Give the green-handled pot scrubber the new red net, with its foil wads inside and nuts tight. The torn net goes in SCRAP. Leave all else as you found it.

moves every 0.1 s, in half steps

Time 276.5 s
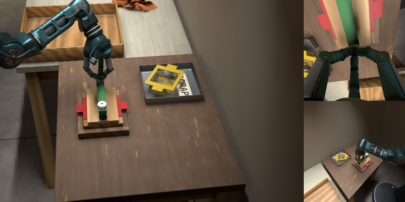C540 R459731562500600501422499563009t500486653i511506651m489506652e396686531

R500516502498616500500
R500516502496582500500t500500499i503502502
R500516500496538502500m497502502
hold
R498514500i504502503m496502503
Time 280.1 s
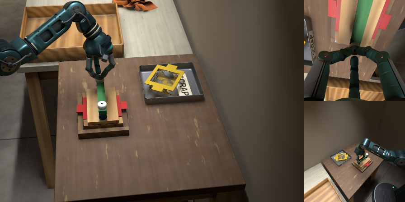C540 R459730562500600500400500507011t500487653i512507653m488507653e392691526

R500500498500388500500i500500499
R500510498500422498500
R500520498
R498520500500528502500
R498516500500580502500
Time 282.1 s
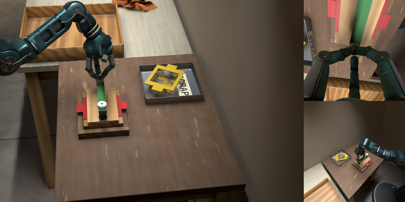C540 R459730562499600500400499507012t500486653i512507653m488507653e392691526

R500502498500386498500
R500510498500422498500
R500518498
R498520500500530502500
R498518500500580502500
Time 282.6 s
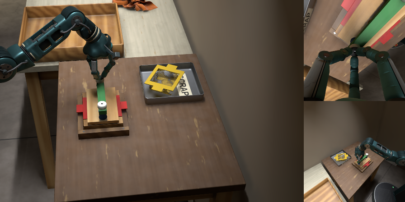C540 R459731562501600500404501470011t500486653i511506652m488507652e391693521

R500518500498608502500
R500516502498618502500
R500516502498620502500
R500516500498620500500
R500516500498618500500i502501502m499501502
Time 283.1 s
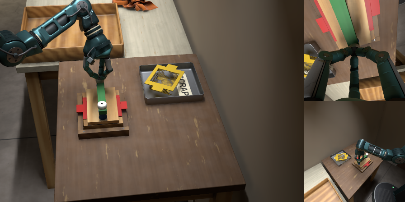C540 R459731562501600501429500571010t500486653i511506651m489506652e396686531

R500516502498616500500t500500499
R498506500498582502500i503502502
R498496500m498501502
R498494500496474502500m497502502
R500494500498422500500t500502500i503502502
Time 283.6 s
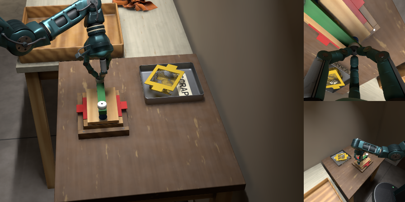C540 R460731563500600500453500588012t500486652i513507653m488507653e402679536

R498496498498392498500i500500501m499500500
R496496496500386498500i499499499m501500499
R498500498500386500500
R502502498500384500500
R502502500500384500500t500499500
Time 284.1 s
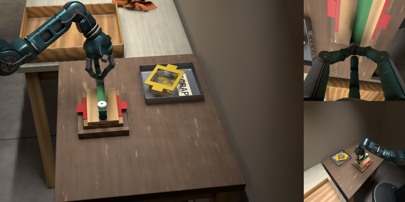C540 R459730562500600500400500507011t500487652i512507652m488507653e392691526

R500500498500388498500
R500508498500422498500
R500520498
R500520498500530502500
R500518498500582502500
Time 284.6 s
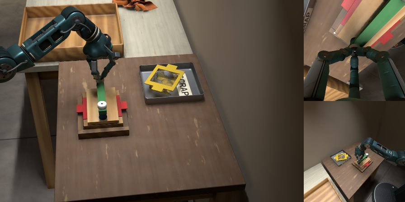C540 R459731562501600501403501478010t500486652i511507652m489507652e391693521

R500518500498610502500
R500518502498618502500
R500516502498620500500i501501502
R500516500498618500500
R500516500498618502500m498501502
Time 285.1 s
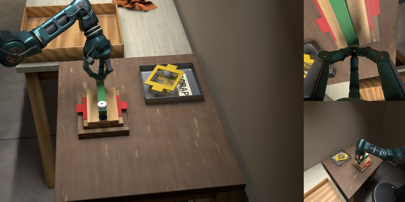C540 R459731562501600501429500571009t500486652i510506651m489506651e396686531

R500516502498616502500i502501502
R500516500496582500500t500501500i503502503
R500516500496538500500
Ri504502503m497502503
hold
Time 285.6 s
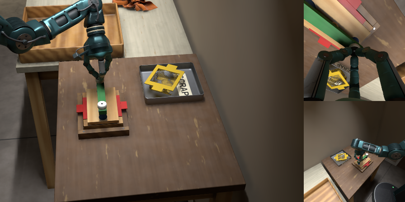C540 R459731562501600501468500595009t500485653i510506652m490506652e403678537

Ri505503503m496502503
R498508500
R498496500498500502500t500502499i506503503
R498494502498466500500m495503502
R500496502498420500500i505503502
R498498498498392500500t500499500i499500499m500500499
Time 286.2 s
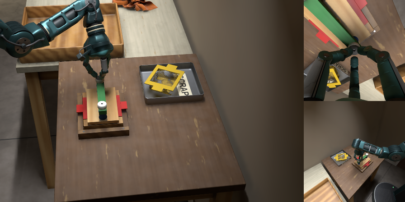C540 R460730563500600500445500583014t500487652i515508654m485508654e400682535

R498498496500386498500m502499499
R498500496500386498500i497498498
R500500498500384500500m502499499
R502500500500384500500
R502502498500388498500
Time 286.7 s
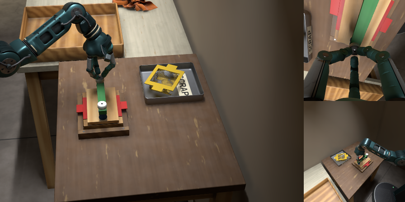C540 R459730562499600500400499507012t500486652i513507653m487507653e391692524

R500510498500422498500
R500516498
R500516500500530502500
R500516498500580502500
R500516500500610502500
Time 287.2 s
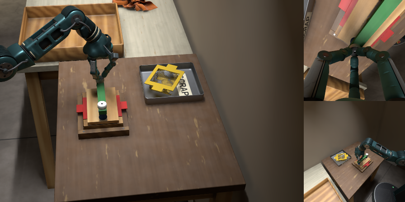C540 R459731562500600501401500486011t500486652i511507652m488507652e391693523

R500514500498618500500
R500514500498620500500
R500514500498618502500i501501502
R500514500498620502500i502501502m499501501
R500514500496616502500t500504498i497498498m504498498
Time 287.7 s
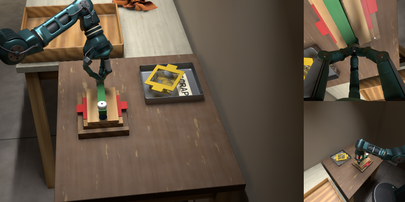C540 R459731562500600502437499577009t500486652i510506651m489506651e398683533

R500506500496582500500t500508496i492495495m509495495
R498496500t500511495i489494494m512493494
R496490502498474500500m509495495
R496490504500422500500t500498502i506503504m494503504
R494494502500394500500t500496502
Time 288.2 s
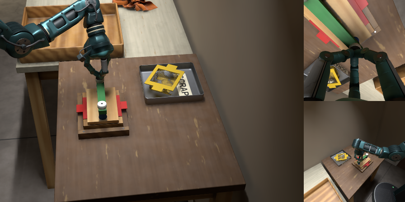C540 R460731563500600501445499583000t500490651i507504650m493504650e400682534

R496498498498386500500m495503503
R500500496498384498500
R504502498500384498500
R502502498500386500500
R500500498500388500500
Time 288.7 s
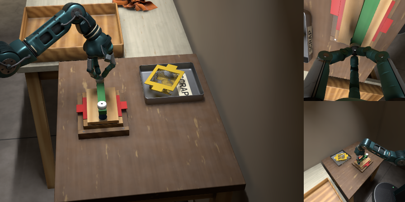C540 R459730563500600500400500507010t500486652i512507653m488507653e391692524

R500508498500422498500
R500518500
R500518500500530502500
R500516500500580502500
R500516500500610502500
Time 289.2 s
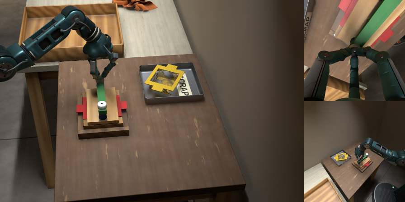C540 R459731562501600500402501478010t500486652i511506652m489507652e391693523

R500516502498618502500
R500516502498620502500m499501501
R500516502498618500500i502501501
R498514500498618500500i502501502
R500514500498616500500m497501502
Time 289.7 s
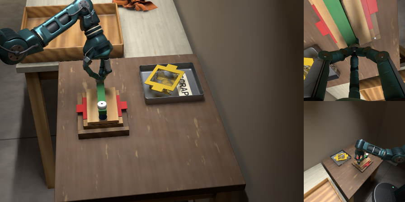C540 R459731562501600501429500570009t500486652i511506651m489506651e398683533

R500506500496582502500i503502502
R498496500m497502502
R498494502498474500500i504502503
R500496502500422500500m497502502
R498496498500394500500i499500500m499500500
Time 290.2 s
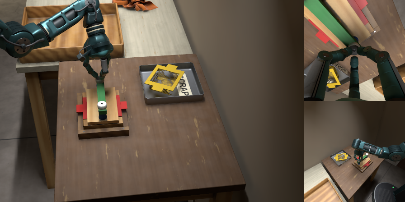C540 R460731563500600501444499583013t500486653i513508654m487508653e400682535

R498498496500386498500m501499499
R500500496500384498500
R500500498498384498500
R500500500500386500500i499500499
R500502498500388500500
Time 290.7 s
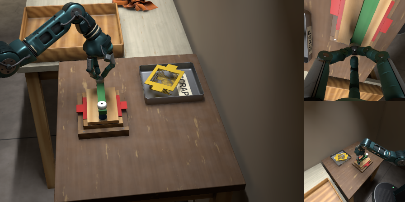C540 R459730563500600500400500496012t500486652i512507653m488507653e391692524

R502508498500422498500
R500516498
R498518500500530500500
R498516498500580502500
R500516500500610502500
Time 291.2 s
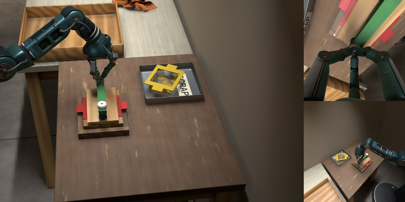C540 R459731562501600500403501478010t500486652i511506651m488507651e391693522

R502514502498618502500
R500514502498620502500i502501502m499500502
R500514502498620500500
R500514500498620500500i503502502
R500514500498616502500m498501502
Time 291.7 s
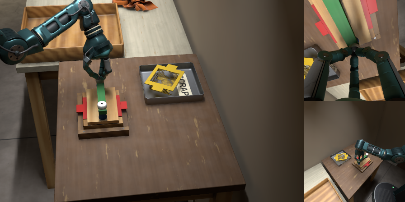C540 R459731562501600501437499578009t500485653i510506651m490506652e398683533

R500506500496582502500i504502503
R498496500m497502503
R498494500498474500500t500502500
R498496500500422500500i504502502m496502502
R496498496498392500500i501500500m500500499
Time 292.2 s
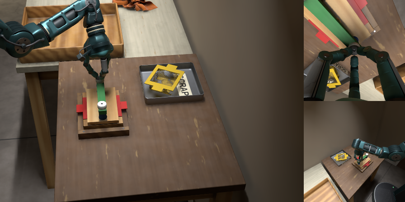C540 R459731563500600501445499584012t500487653i513508654m487508654e400682535

R498498496498384498500t500499500
R500500498500384498500t500499500i499499499
R502500498500386500500
R502500498500386500500i499499499
R500502498500388500500
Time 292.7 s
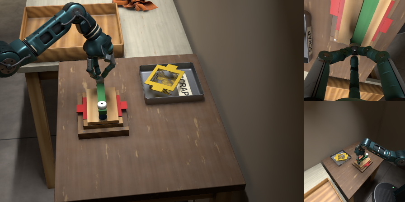C540 R459730562500600500400500497012t500486653i513507653m488507653e391692524

R500510498500420498500
R500516500500468498500
R500516500500530500500
R498518498500580502500
R500516500500610502500
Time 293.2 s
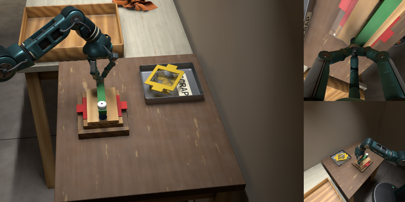C540 R459731562501600501401501486010t500486653i511507652m488507652e391693522

R500516500498618502500
R500516500498620502500
R500516500498620502500
R500516500498620500500
R500516502496616500500i502501502
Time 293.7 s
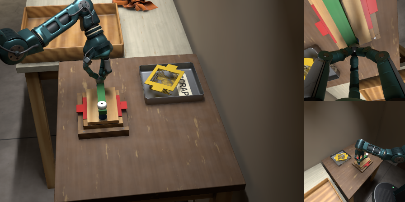C540 R459731562500600502429499571010t500486653i511506651m489506652e398683533

R500514500496582502500
R498514500496538502500m498501502
Rm497502502
Rt500501499i503502502
Ri504502503
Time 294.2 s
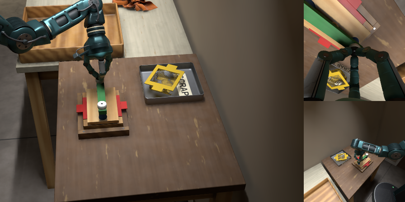C540 R459731562501600500468500595009t500486653i510506651m489506652e403677537

R498506500
R498498500498498500500
R498496500498464500500i505503503m496502502
R498496500500422500500t500501500m497502502
R498498498500394500500m501500500
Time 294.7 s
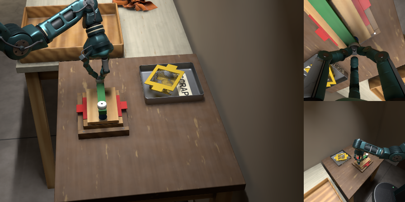C540 R459731563500600501437499578014t500487652i513508654m486508654e400682534

R498498496498386498500m502499499
R500500496498384498500
R500500498500384500500i499499499
R500502500500384500500i497499498
R500502498500388498500
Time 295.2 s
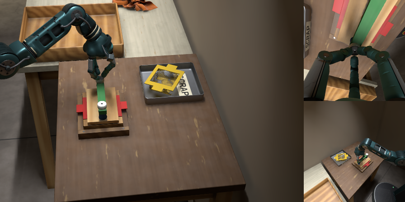C540 R459731563500600500401500486012t500487652i513508653m488507653e391692524

R500508498500422498500
R500516498
R500516500500528502500
R500516500500580502500
R500516500500610502500
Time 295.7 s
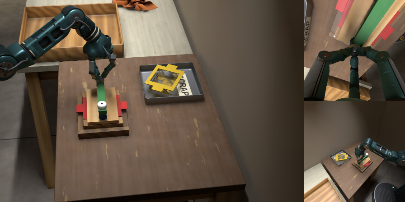C540 R459731562501600501400501496010t500487652i512507652m488507652e391693523

R500516502498618502500t500499500
R500516502498620502500
R500516502498620500500
R500514500498620500500
R500514500498616502500
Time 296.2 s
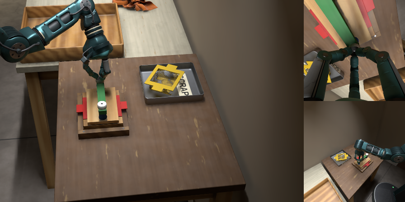C540 R459732562501600502437499577010t500485652i511506651m489506651e398683533

R500506500496582502500t500501500i502501502
R498496500m498501502
R498494500498474500500i503502502
R498496500500422500500t500502500i503502502m498501502
R498498498498392500500t500501500i501500500m499500500
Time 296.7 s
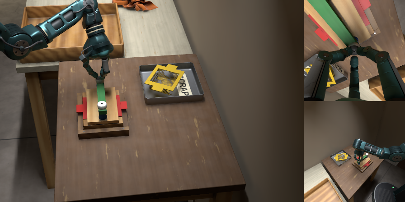C540 R459731563500600501445499583012t500486653i512507653m488507653e400682534

R498498496498386498500m500500499
R500500496500386498500
R500500498500386500500
R502500500500384500500i499500500
R502500498500388498500
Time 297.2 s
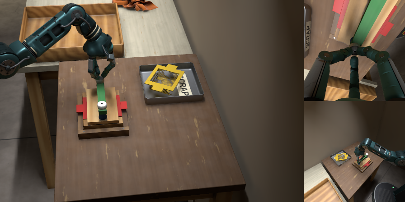C540 R459731563500600500401500486011t500487653i512507653m488507652e391692524

R500508498500422498500
R498516498
R498518500500528502500
R500516500500580502500
R500516502500610502500m500500501
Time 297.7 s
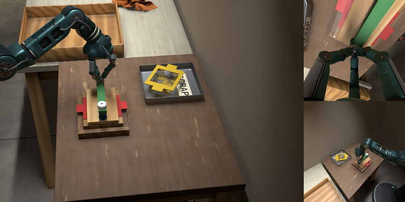C540 R459731562501600500400501496010t500487653i511506652m488507652e391693523

R500516502500618502500i502501501
R500516502498620502500
R500516502498620500500
R500516502498620500500
R500514500498616500500i503502502
